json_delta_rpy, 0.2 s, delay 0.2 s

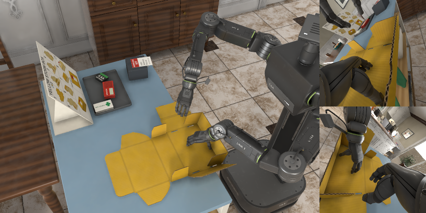R 546 -113 956, 12 -4 -99, 59 81 4, 39, tips 13 11 105, 18 61 105, 3 64 105, -10 63 103, -23 64 92. L 521 9 836, -1 3 -100, -70 71 3, 81, tips 13 11 103, 18 -89 104, 3 -89 106, -10 -90 102, -24 -88 86. Base. Camera 1000 731 2046, -24 -62 -74, -93 37 -1

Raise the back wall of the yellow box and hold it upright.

{"right": {"position": {"x": 26.6, "y": -3.1, "z": -5.8}, "rotation": {"roll": -1.8, "pitch": -4.2, "yaw": 7.2}, "grip": 0.36, "thumb": {"thumb_x": -0.1, "thumb_y": 6.6, "thumb_z": -0.5}, "index": {"index_x": 0.0, "index_y": -1.5, "index_z": -0.5}}}
